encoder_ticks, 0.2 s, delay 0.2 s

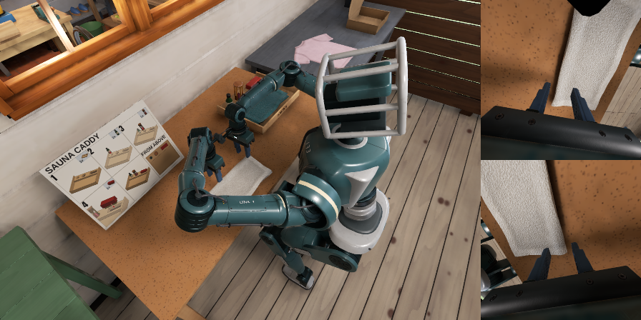R joints 100 9 -95 91 107 -87 -4, 393 37 53, -13 1 -99, 99 -8 -13, 41. L joints 122 45 -121 108 115 -82 -41, 411 209 73, -12 1 -99, -99 8 12, 41. Torso joints 250. Base. Camera -21 589 883, 38 -48 -79, -83 -56 -5
3181,2150,969,3086,3260,1056,1998,41,3440,2562,673,3281,3354,1120,1582,41,250,0,0,2048

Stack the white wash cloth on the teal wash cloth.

3180,2146,969,3082,3260,1056,1998,41,3437,2581,667,3282,3342,1117,1568,41,250,0,0,2048
